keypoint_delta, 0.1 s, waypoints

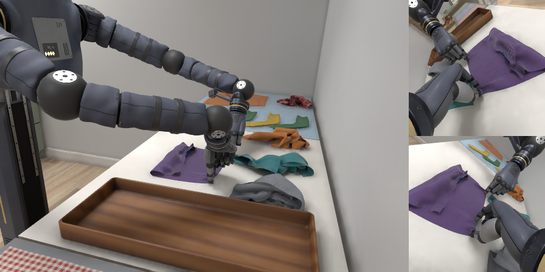R 35 385 751, -6 100 6, 25 -4 97, 11, tips 15 28 124, 15 66 126, 6 43 74, -10 40 66, -21 39 60. L 79 386 911, -8 100 -2, 31 4 95, 0, tips 15 -39 124, 16 -52 126, 6 -45 63, -10 -43 56, -22 -42 51. Base. Camera 401, 1 34 94, 100 -4 0

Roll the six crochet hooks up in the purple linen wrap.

R500502500502500504499501495t500501500i500497500m500500500r500499499l500500499 L500503501500500500501500500t502482493i504520491m500501501r500500500l501501501 B500500500
